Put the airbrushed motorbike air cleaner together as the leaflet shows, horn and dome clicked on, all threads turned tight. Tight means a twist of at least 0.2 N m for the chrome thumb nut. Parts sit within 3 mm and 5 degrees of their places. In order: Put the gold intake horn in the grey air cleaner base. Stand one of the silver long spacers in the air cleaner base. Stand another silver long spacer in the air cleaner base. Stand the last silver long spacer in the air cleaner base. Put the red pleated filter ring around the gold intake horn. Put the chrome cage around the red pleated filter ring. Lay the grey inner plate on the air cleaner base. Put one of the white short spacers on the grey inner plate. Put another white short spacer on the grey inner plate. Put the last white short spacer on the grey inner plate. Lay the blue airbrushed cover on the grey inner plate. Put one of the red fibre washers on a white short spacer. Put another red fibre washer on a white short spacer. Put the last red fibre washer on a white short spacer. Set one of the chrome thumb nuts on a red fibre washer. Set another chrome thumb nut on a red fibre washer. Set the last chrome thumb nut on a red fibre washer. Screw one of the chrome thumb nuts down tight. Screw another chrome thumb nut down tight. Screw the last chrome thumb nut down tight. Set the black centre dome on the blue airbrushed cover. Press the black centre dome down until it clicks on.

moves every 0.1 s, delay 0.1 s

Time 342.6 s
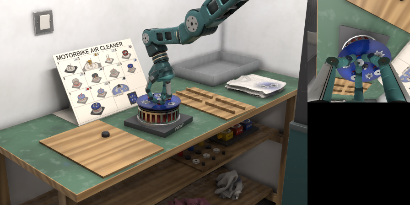C520 R505653665495599511450488586018t500484651i514508651m483510653e540570626

R500499500500559501500
R500499500500559501500
R500499500500560502500i479489487m526487484
R500499500500560502500i479489487m525487484
R500499500500560502500i479490487m526487484
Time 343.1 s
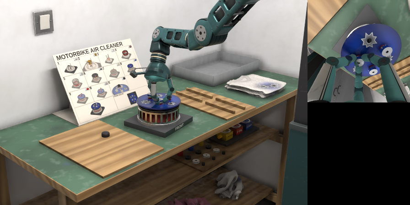C520 R505653665507599511548487587018t500484651i515508651m484509653e547577623

R500499500500560501500i479490487m526487484
R500499500500559501500i479490487m526487484
R500499500501559501500i479490487m525487484
R501499500501559501500i479490487m526487484
R501499499501560501500i479490487m526487484
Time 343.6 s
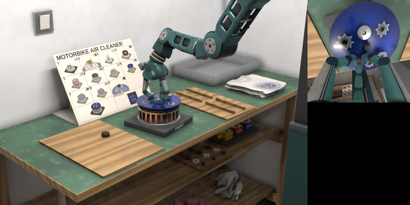C520 R505653666513599500599487502018t500484651i514508651m484509653e554586614

R502499499501556501500i479490487m526487484
R501499499501536501500i479490488m526487484
Ri479490488m526487484
Ri479490488m526488484
Ri479490487m526488484
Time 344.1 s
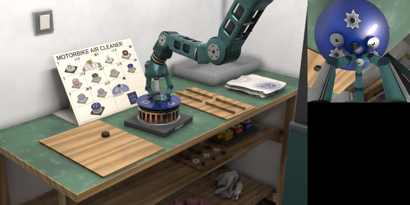C520 R505653666510599493581488443018t500484651i514508652m484509653e556589609

Rt500512494i484493491m520490489
R500498498t500504498i494497497m507497497
R500498498500498500500t500499500i501500500m499500500
R500498498500494500500t500499500
R499498498500488500500t500499500i501501500m499501500
R499498498500471501500t500499500i502501500m498501500
R498499498500453501500t500496500i504502500m496502500
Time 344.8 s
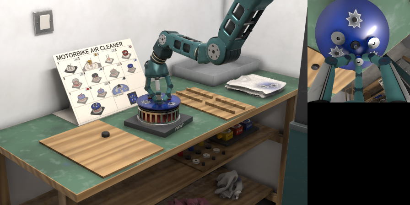C520 R505652666511599494585487449023t500480652i516509652m482510653e556589609

R498499499500443501500t500495500i505503500
R498499499500441500500i504502500
R500500499500441500500t500498500i502501500
R501500499499441500500
R501500499499442501500
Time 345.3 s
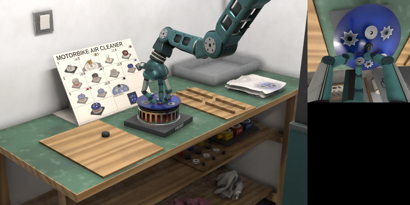C520 R505652665512599505591487539033t500475652i521512652m479512653e553584616

R501499499499442501500
R501500499500441500500
R501499500500441500500
R501499500500441500500
R501499500500442500500
